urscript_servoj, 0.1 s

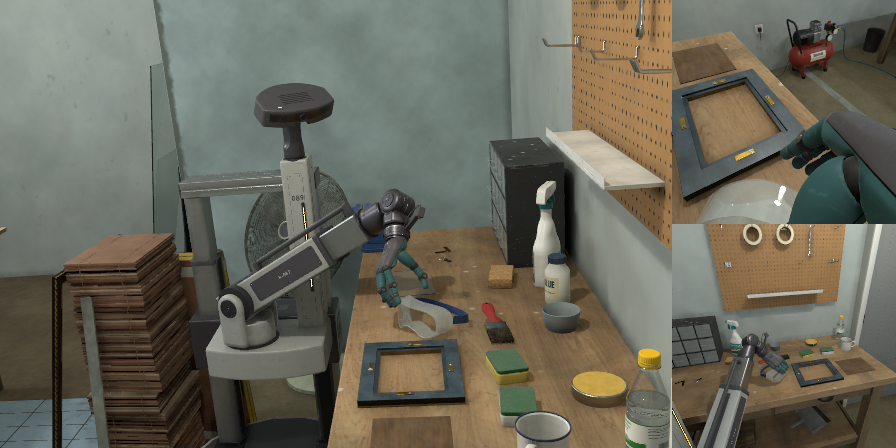R joints -67 121 107 140 103 -66, 394 485 102, 33 47 -82, 66 -74 -16, 75, tips 15 2 122, 21 93 122, 4 93 123, -13 94 120, -28 93 103. Torso joints 356. Camera 2013 525 745, -95 -12 -27, -9 99 -10
servoj([-1.1700, 2.1085, 0.107, 2.4372, 1.7936, -1.1567])
rq_move(48)
set_thumb([0.015, 0.002, 0.122])
set_index([0.021, 0.093, 0.122])
set_middle([0.004, 0.093, 0.123])
set_ring([-0.013, 0.094, 0.120])
set_little([-0.028, 0.093, 0.103])
set_torso([0.356])

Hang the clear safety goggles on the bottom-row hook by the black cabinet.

servoj([-1.1682, 2.0760, 0.095, 2.4456, 1.7656, -1.1363])
set_ring([-0.013, 0.093, 0.120])
